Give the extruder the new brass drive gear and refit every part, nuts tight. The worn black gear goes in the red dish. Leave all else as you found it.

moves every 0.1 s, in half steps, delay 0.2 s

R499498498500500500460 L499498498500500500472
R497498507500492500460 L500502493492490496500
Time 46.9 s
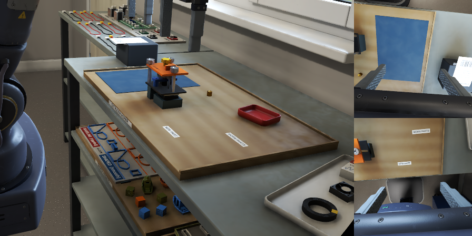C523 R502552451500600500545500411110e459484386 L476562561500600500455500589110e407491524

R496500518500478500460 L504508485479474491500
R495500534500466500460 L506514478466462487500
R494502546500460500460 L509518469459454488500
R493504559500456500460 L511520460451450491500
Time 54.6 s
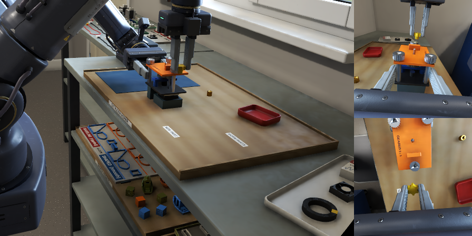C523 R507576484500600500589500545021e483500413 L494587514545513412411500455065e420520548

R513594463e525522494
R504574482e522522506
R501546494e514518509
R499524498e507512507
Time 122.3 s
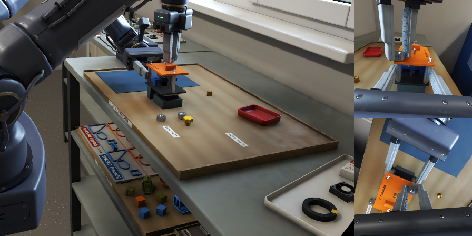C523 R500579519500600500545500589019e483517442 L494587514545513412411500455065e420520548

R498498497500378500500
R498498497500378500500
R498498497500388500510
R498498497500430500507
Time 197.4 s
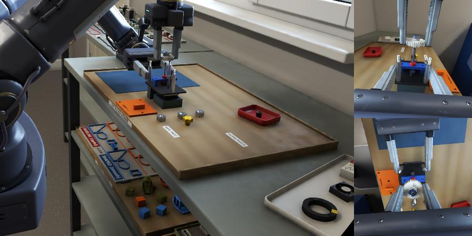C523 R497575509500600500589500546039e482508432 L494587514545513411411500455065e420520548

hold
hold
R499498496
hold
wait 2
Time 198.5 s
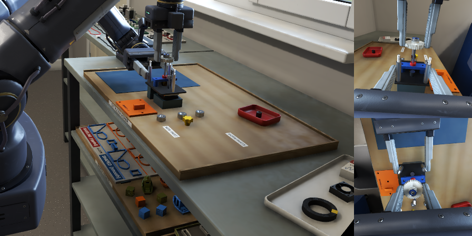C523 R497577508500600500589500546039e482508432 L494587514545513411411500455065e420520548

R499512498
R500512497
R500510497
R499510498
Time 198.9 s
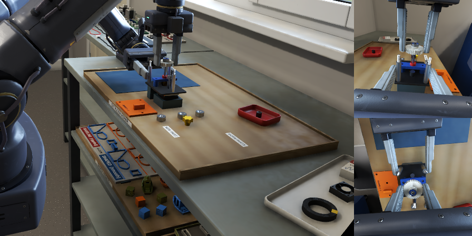C523 R497579508500600500589500545039e483509432 L494587514545513411411500455065e420520548

R499512498
R499516498
R499518498
R500516497
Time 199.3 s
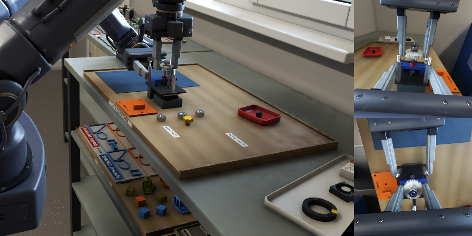C523 R497582508500600500589500546039e483509432 L494587514545513411411500455065e420520548

R500512497
R499510498
R499508498e507510500
hold
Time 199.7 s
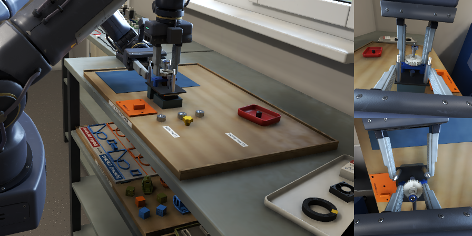C523 R497585508500600500589500546039e484510432 L494587514545513411411500455065e420520548

hold
hold
R499500498500500500510
hold
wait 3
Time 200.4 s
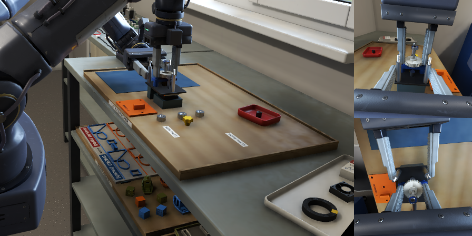C523 R497586508500600500589500545039e485511432 L494587514545513411411500455065e420520548

hold
R500492497
R500482497
R499470498
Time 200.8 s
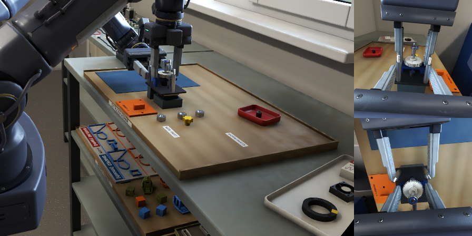C523 R497586508500600500589500546049e485511433 L494587514545513411411500455065e420520548

R498460497
R499458498
R499462498
R499474498
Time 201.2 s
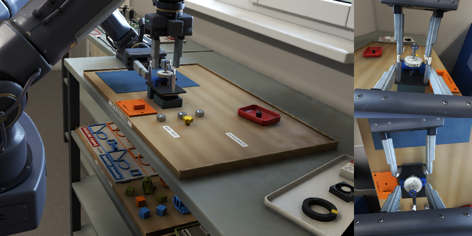C523 R497579508500600500589500545049e484510432 L494587514545513411411500455065e420520548

hold
hold
R499500496500500500461
hold
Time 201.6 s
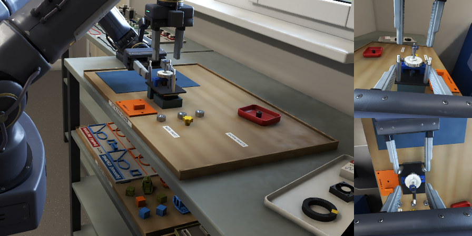C523 R497575508500600500589500546049e482508432 L494587514545513411411500455065e420520548

hold
hold
hold
hold
R499498498
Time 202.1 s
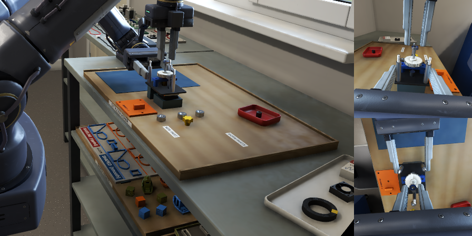C523 R497575508500600500589500546009e483508432 L494587514545513411411500455065e420520548

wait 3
R500504497
R500510497
R498516497
R498518497
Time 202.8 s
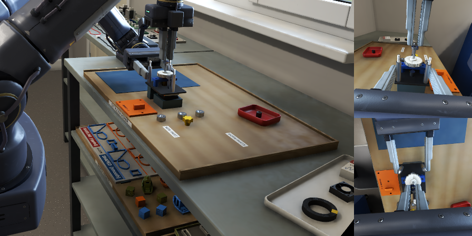C523 R497576508500600500589500546009e483508432 L494587514545513411411500455065e420520548

R499522498
R500530497
R499534496
R499534496
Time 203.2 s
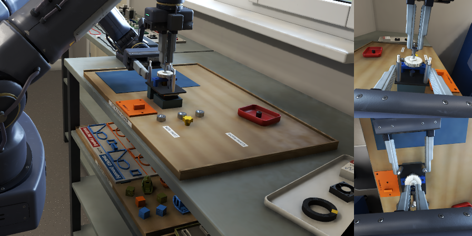C523 R497577508500600500589499545009e483508432 L494587514545513411411500455065e420520548

R499532496
R499530496
R499528496
R498526497
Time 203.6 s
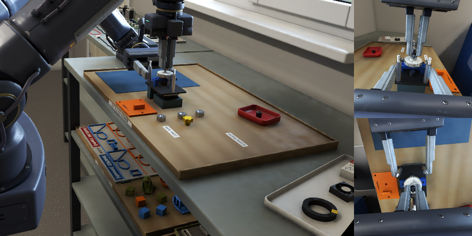C523 R497581508500600501589499546009e484509432 L494587514545513411411500455065e420520548

R498526497
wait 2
R498510497
R498496497
R498486497
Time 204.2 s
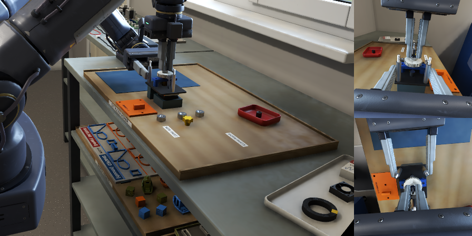C523 R497582508501600501589499545009e484510432 L494587514545513411411500455065e420520548

R499476498
R499468498
R494462492500508500500
R477456465500544500500
